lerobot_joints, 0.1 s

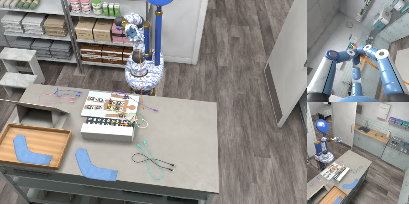R joints 17 -8 1 73 79 57 118, 507 89 771, 77 64 9, 6 7 -100, 1, tips 0 -6 142, 10 1 144, -10 1 144. Torso joints 528. Base. Camera 1857 306 1796, -64 -6 -76, -11 99 1
{"j1.pos": 17.1, "j2.pos": -8.2, "j3.pos": 1.2, "j4.pos": 72.9, "j5.pos": 79.3, "j6.pos": 56.7, "j7.pos": 117.7, "grip.pos": 1, "thumb_x.pos": 0.0, "thumb_y.pos": -5.5, "thumb_z.pos": 142.3, "index_x.pos": 9.7, "index_y.pos": 0.7, "index_z.pos": 144.2, "middle_x.pos": -9.8, "middle_y.pos": 0.9, "middle_z.pos": 144.2, "t1.pos": 528.4, "forward.pos": 0.0, "left.pos": 0.0, "turn_left.pos": 0.0}

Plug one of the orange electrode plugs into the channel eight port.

{"j1.pos": 17.1, "j2.pos": -8.2, "j3.pos": 1.3, "j4.pos": 72.9, "j5.pos": 79.2, "j6.pos": 56.7, "j7.pos": 117.7, "grip.pos": 12, "thumb_x.pos": 0.0, "thumb_y.pos": 9.3, "thumb_z.pos": 132.2, "index_x.pos": -17.9, "index_y.pos": -9.9, "index_z.pos": 122.9, "middle_x.pos": 17.7, "middle_y.pos": -10.4, "middle_z.pos": 123.2, "t1.pos": 528.4, "forward.pos": 0.2, "left.pos": 0.0, "turn_left.pos": 0.0}
